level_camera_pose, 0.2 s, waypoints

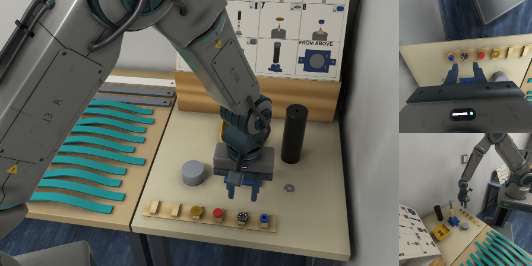R 57 666 531, 0 100 0, -98 0 18, 36. Base. Camera 762, -3 68 73, 100 5 0
R514666383500600500402500518036 B500500500

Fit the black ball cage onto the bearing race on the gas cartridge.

R514677382500600500402500518036
